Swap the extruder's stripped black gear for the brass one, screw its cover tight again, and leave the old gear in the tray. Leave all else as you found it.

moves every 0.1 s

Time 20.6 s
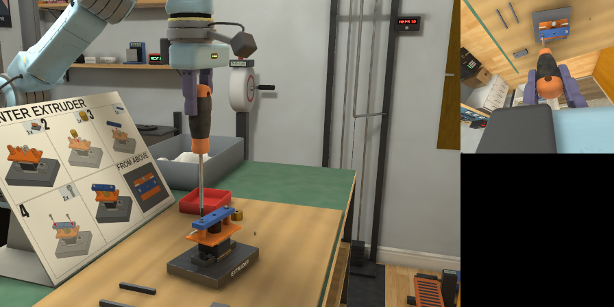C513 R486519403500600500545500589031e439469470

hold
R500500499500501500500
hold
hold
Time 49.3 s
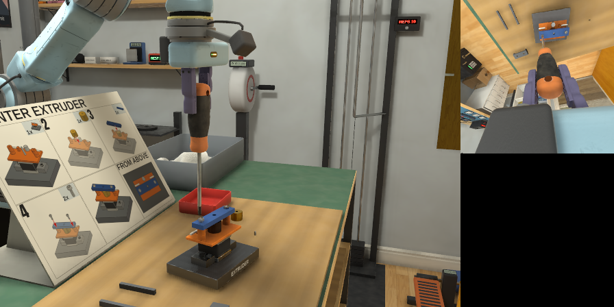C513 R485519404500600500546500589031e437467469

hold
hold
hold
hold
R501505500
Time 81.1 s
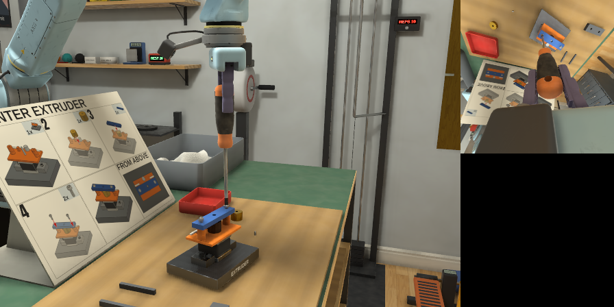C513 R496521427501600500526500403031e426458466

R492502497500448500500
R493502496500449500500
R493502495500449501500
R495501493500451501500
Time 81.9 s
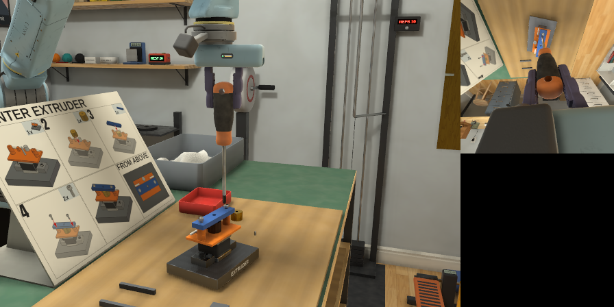C513 R493519423500600500598500479031e420459460

R502497506500538500500
R504499506500547500500
R505500505500549501500
R506500505500551501500e508500507
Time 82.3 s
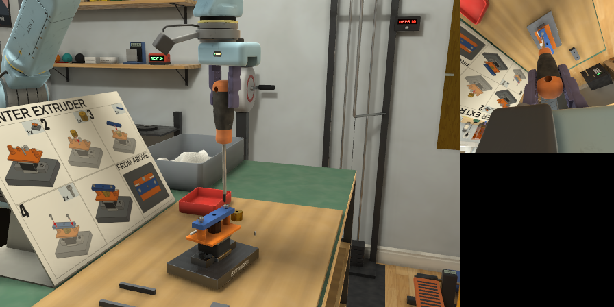C513 R494519426500600500567500426031e423457464

R507500504500552500500
R507500502499552500500
R508500501500553501500
R508500500500553501500
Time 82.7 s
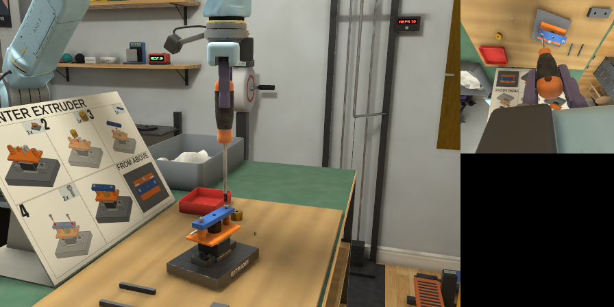C513 R498519427499600500483500401031e427458467

R507500497500554501500
R507500496500554500500
R506500494500555500500
R504500494500556501500
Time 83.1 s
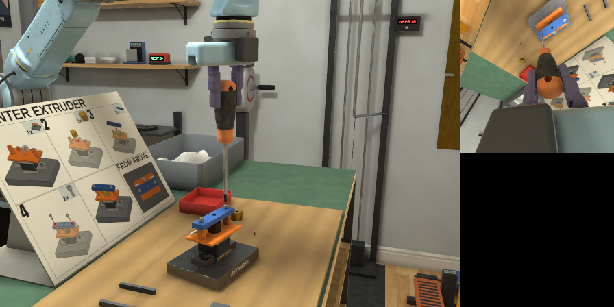C513 R501519424499600500415500447031e433462470

R503500493500555501500
R502500492500555500500
R499500492500556500500
R497500493500556500500
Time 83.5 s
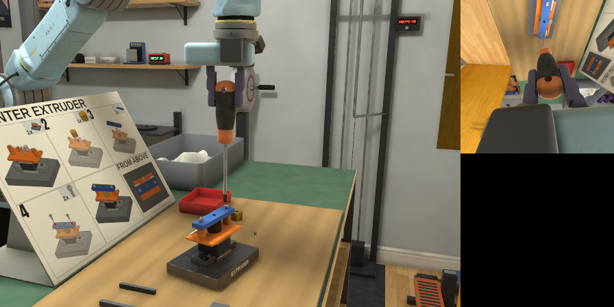C513 R501519421499600500404499529031e437465471

R497500494500555500500
R495500494500554501500
R494500495500552501500e501500501
R494500497500552500500
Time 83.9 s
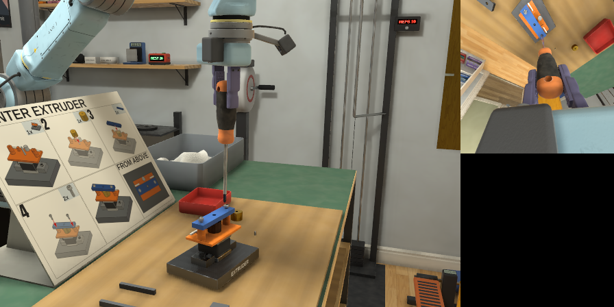C513 R499519419499600500457499590031e438465472

R492500497500554500500
R493500500500552500500
R493500501500551500500
R495499501500535500500
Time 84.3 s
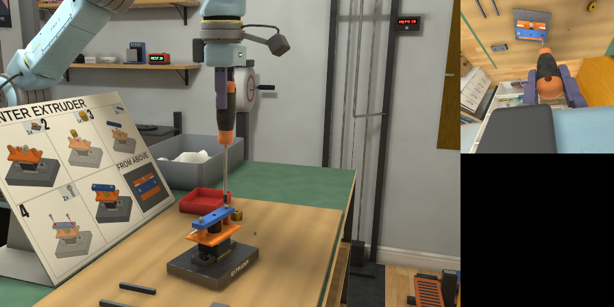C513 R496519419500600500531500595031e439463476

R498499501500514500500
hold
R500500500
R500500500500500500500
R501504500
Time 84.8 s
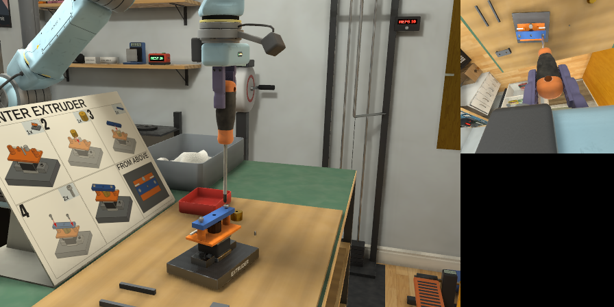C513 R495519419500600500537500593031e439463477

R502508500500499500500
R504506500500482500500
R505503499500460500500
R507502500501449500500
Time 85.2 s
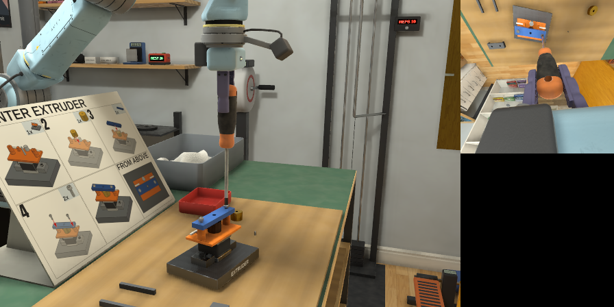C513 R497521419500600500509500600031e439464476

R507502501501446500500
R506502502500446500500
R505502503500446500500
R504502504500446500500
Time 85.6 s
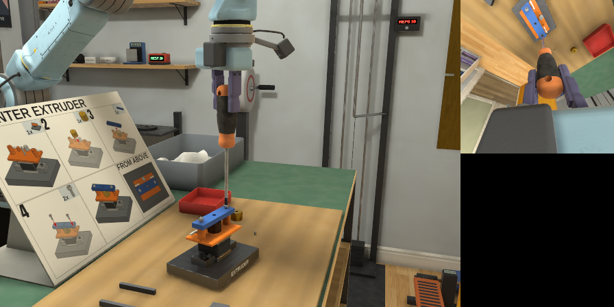C513 R500521420500600500433500575031e438465472

R503502505500445500500
R502502506500444500500
R501502507500443500500
R500502507500445500500
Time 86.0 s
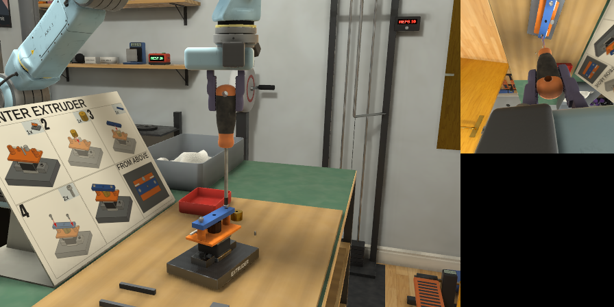C513 R501521423500600500400500500031e435464470

R498502507500444500500
R496502507500443500500
R494502506500443500500
R494502505500444500500
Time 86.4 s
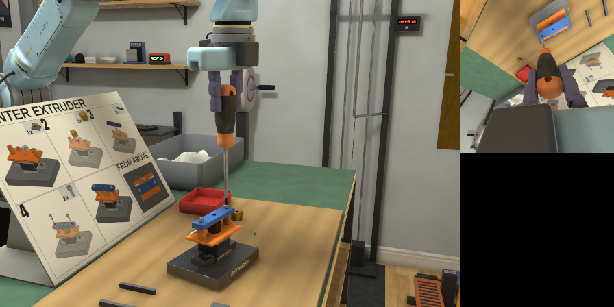C513 R500521426500600500435500424031e431461469

R493502503500445500500e486494491
R492502502500446500500
R492502500500446500500
R492502499500447500500
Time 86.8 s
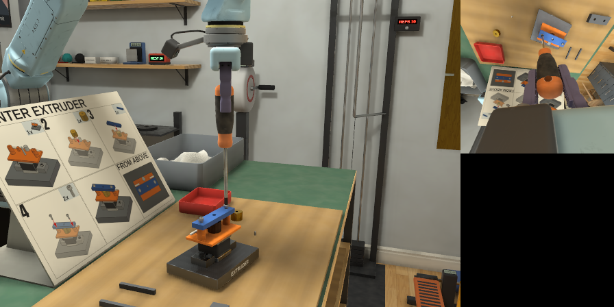C513 R497521427500600500511500401031e426458466

R492502497500447500500
R492502496500447500500
R493501495500449500500
R495501494500451500500
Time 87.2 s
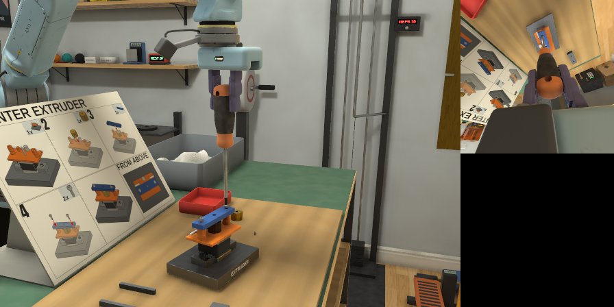C513 R494521425501600500580499440031e421458462

R496501493500453500500
R497498495500466501500
R498494498500486501500
R499493500500497501500
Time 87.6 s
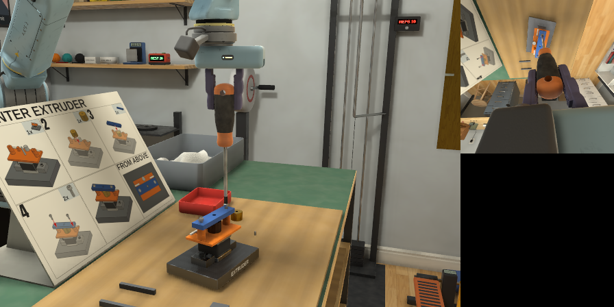C513 R493520424501600500599499484031e420459459

R499496500
hold
hold
R500499500
hold
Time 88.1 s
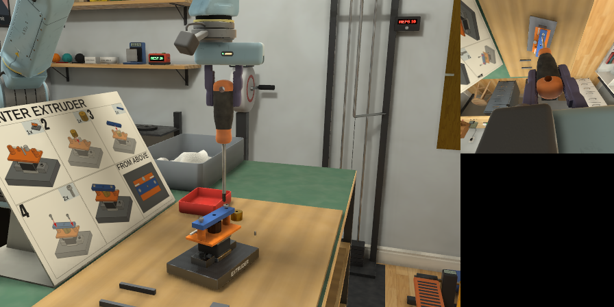C513 R493519423500600500599500484031e420459460

R500497500
R500490500
R503487504498501500500
R510496515493503501500
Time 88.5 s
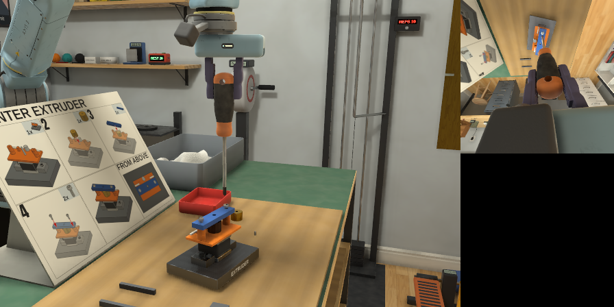C513 R493515424500600499599500483031e420458461

R517509525489504502500e510494518
R522521531486504502500e515497521
R523529533484505502500
R523531534484506502500
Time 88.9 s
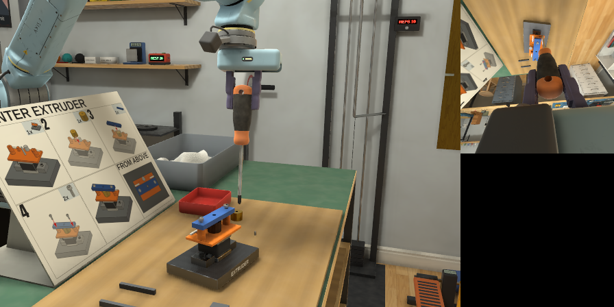C513 R502523437496598479597499477031e427456470

R523531534485506502500
R523531533485505502500
R521532530485505502500
R517534521488504501500
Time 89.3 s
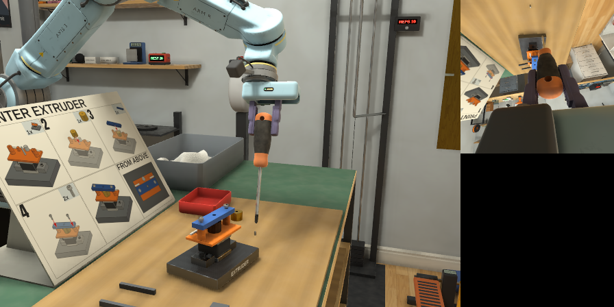C513 R512537451491590458595495469031e441462483

R511533510491503501500
R504526500
R501517497
R502513503503500499500
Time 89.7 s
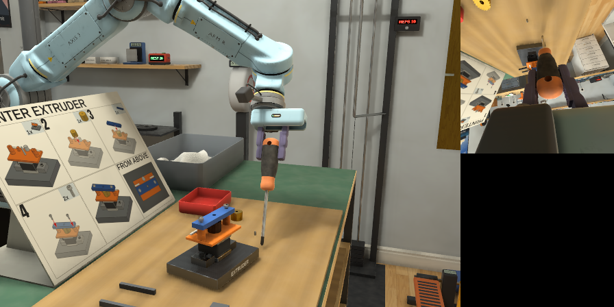C513 R515549453489587451594493467031e447468486

R505514513506499498500
R508518521509499497500
R510524524512499496500e503511488
R512529525514499495500
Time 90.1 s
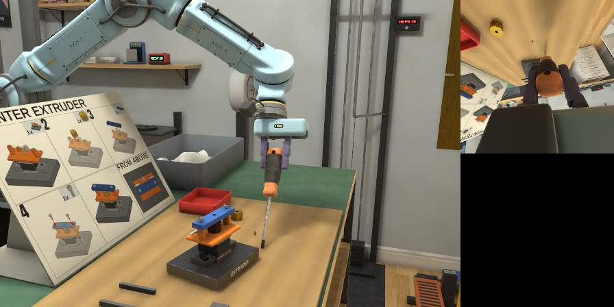C513 R518556461493591460594493467032e449472484

R512533524516499494500
R511536523517499494500
R509537519516499495500
R507535515515499495500
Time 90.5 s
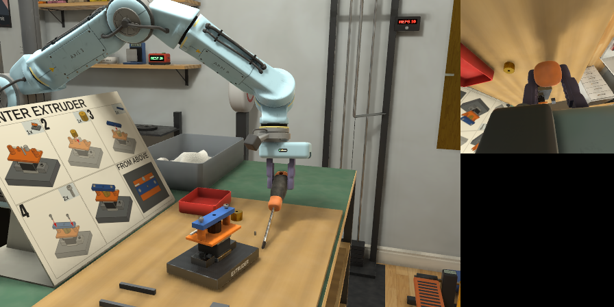C513 R522571471500598480594493467032e451480478

R506531510513499496500
R504525506511500496500
R503520504508500497500
R501513503506500498500
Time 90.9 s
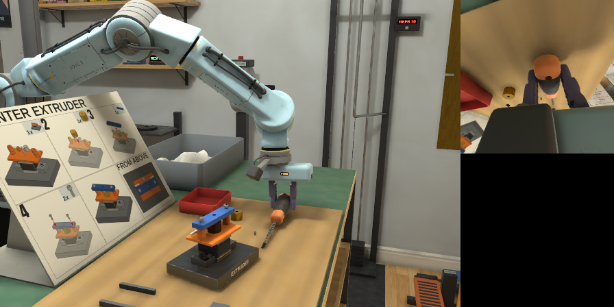C513 R524582474505600494594493467032e452488472

R500509502505500499500
R500505501503500499500
hold
hold
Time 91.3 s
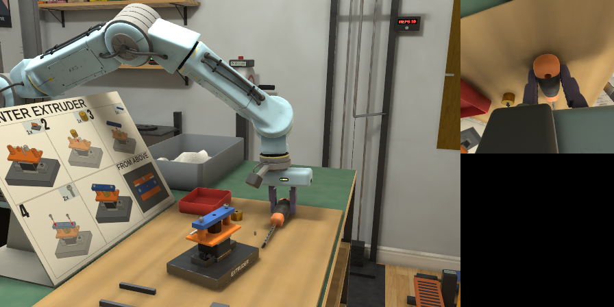C513 R525584474506600497594493467031e452489471

R500500500500500500500
hold
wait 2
R500500500500500500515
hold
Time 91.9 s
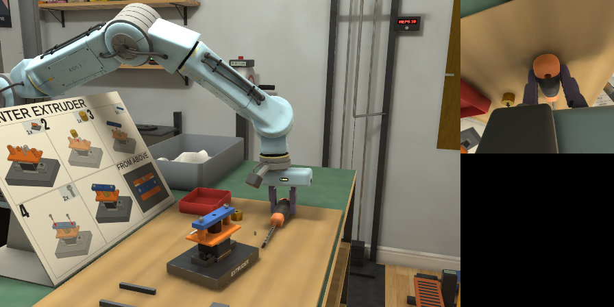C513 R524584474507600497594493467034e452489471

hold
hold
hold
hold
R499492501501500500500
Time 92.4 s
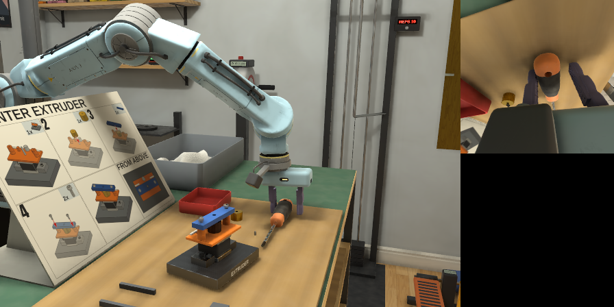C513 R524584474507600497594493467046e452489471

R497481501
R494468495
R491462486500502501496
R483468471501503501500
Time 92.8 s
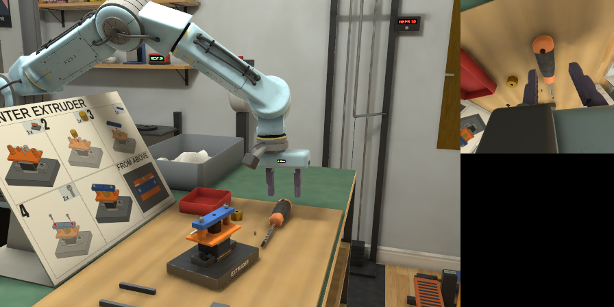C513 R522571472506600497594493466044e447480470

R475478458501504502495
R470483451501506502500
R470484452501506502500
R471484453501505502500
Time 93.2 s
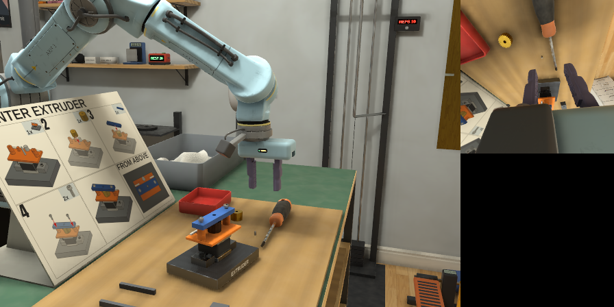C513 R510562452504600499591496458039e436473461

R471484453501505502495e474493479
R471484452501505501500e475495479
R471483451501505501497e476495482
R473484455501505502500e480497485
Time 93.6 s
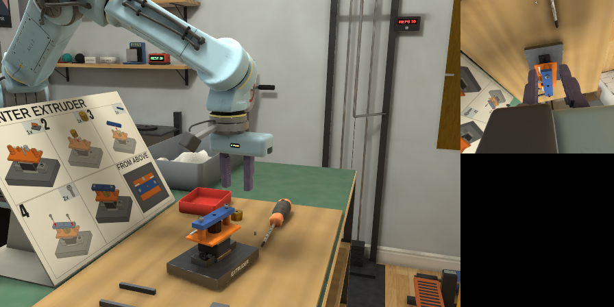C513 R497555430502600500587498451031e425470452

R476488461500505502500
R484499474500503501500
R492508487
R497508495500501501500
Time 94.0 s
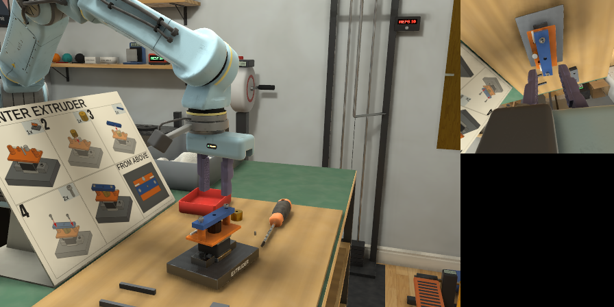C513 R490554418500600500585500447031e420471448

hold
R500500500500500500500
hold
hold
hold
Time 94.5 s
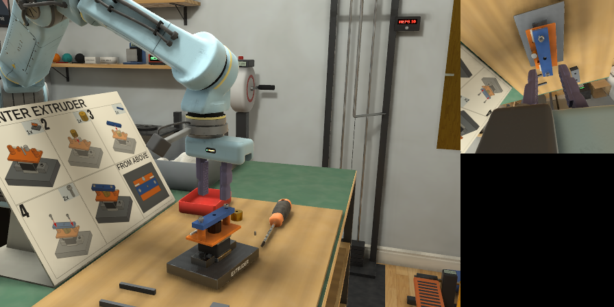C513 R490554417500600500585501447031e420472447

R500505501
R501511501
R501517501
R501520500500499500500
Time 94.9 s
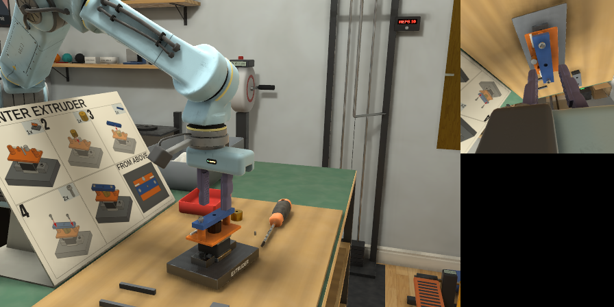C513 R490560418499600501585501447031e421474447

R501517499
R502511499
R501505500
hold
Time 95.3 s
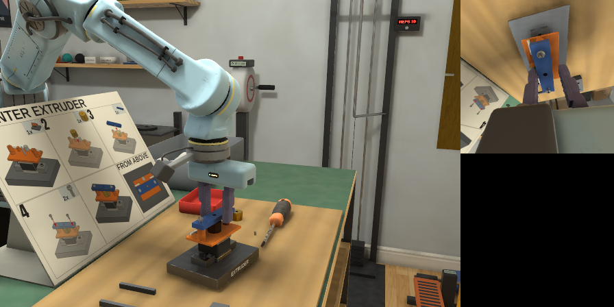C513 R490564418499600501585501448031e423477446

R500500499
R500500499500500499469
hold
hold
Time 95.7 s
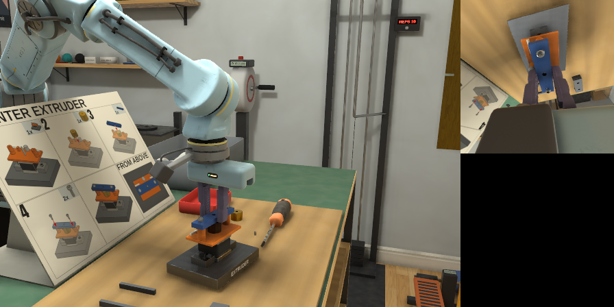C513 R490564417500600500585500448022e422477445

hold
hold
hold
R500499500
R500497500
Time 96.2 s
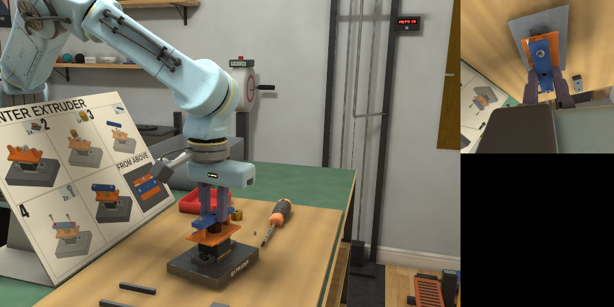C513 R490564417500600501585500448021e422477445

R500496500
hold
R500499500
R500499500
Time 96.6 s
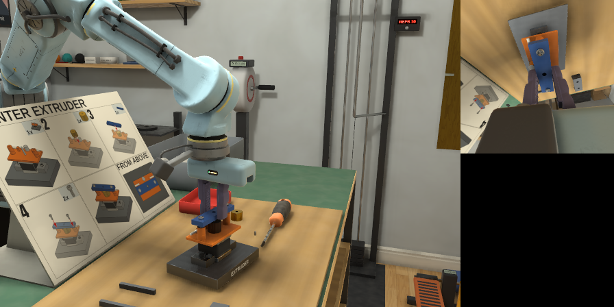C513 R490563417500600500585500448021e422476446

R500498501
R500498500
R500497500
R500495500
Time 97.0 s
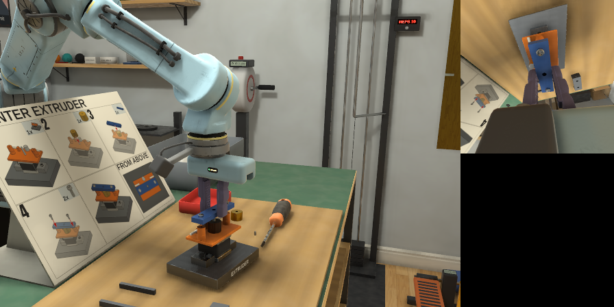C513 R490562417500600500585500448021e422476446

hold
R500498500
hold
hold
hold
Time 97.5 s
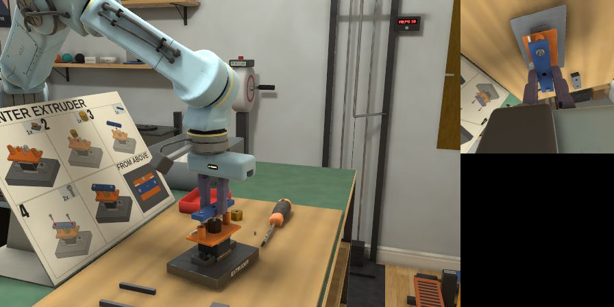C513 R490561417500600500585500448021e422475446

R498493499
R494486495500499500500
R482489485500496500500
R471496474500494500500
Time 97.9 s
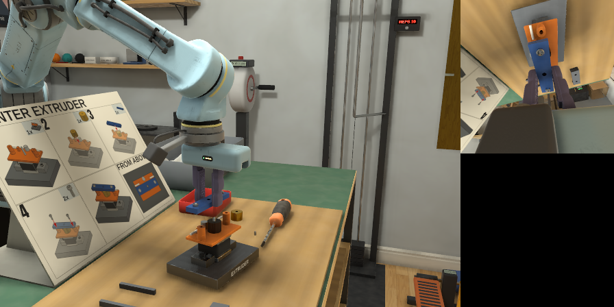C513 R488557416500600500586500449021e418473446

R463502467500493500500
R460504466500492500500
R459506466500492500500e471504482
R461510467500492500500e473507483
